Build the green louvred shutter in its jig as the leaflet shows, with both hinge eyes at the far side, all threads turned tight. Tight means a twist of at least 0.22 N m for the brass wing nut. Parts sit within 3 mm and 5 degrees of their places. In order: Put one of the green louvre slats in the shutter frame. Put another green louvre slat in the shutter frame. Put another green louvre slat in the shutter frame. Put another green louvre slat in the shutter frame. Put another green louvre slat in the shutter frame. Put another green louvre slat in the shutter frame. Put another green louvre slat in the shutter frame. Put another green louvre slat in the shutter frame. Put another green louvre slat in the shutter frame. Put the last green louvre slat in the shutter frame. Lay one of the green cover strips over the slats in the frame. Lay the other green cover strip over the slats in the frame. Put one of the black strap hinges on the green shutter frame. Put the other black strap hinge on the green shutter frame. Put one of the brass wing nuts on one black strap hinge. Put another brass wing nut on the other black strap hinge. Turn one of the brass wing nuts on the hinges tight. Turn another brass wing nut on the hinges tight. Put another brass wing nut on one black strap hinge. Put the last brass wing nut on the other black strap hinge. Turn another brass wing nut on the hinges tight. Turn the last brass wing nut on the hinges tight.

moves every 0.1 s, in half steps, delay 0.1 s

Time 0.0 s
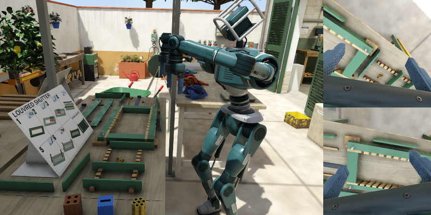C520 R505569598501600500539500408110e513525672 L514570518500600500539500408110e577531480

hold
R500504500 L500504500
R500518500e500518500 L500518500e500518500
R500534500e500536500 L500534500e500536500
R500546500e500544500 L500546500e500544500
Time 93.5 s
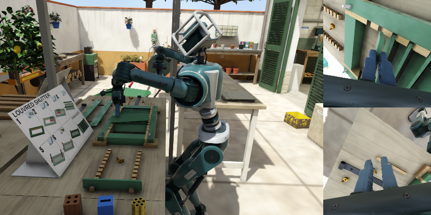C520 R495595688500600500570499428016e563565708 L439620550509576435500565576007e456550519

hold
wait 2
L500498500
hold
hold
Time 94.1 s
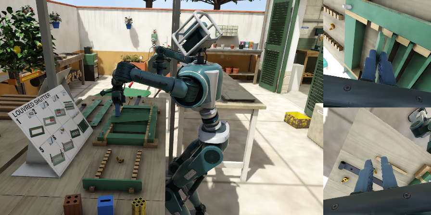C520 R495595688500600500570499428016e563565708 L439619550509576436500565576007e456550519

hold
L499504497
L499508494
L500514488
L501518484
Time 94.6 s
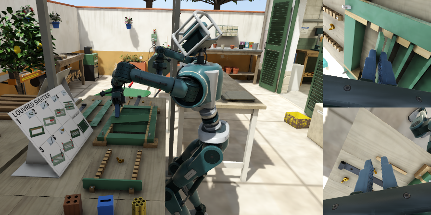C520 R495595688500600499570499428016e563565708 L439620550509576436500565576007e456550518

L498520485502500501500
L496518483502502501500
L497516486500504504500
L499514490500506507500
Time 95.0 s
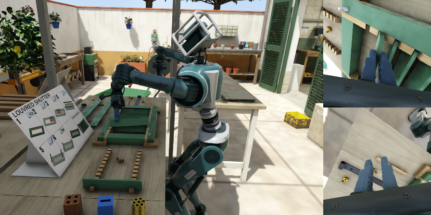C520 R495595688500600499570499428016e563565708 L439625546508577436501564577007e456552515

L499514490501508510500
L500516486501508510500
L500522481
L501524479501502503500
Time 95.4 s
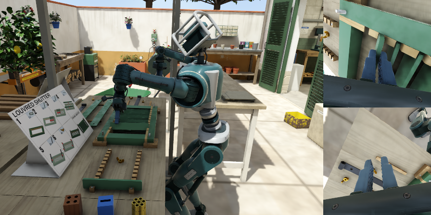C520 R495595688500600499570499428016e563565708 L439628543500577436500564577007e456552513

L502522482
L500514488
hold
hold
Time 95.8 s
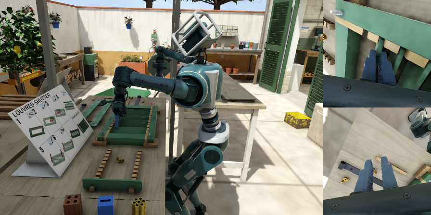C520 R495595688500600500570499428016e563565708 L439632540499577436500564577007e456554510

L500500500
hold
L500500500500500500510
L500500500500500500509
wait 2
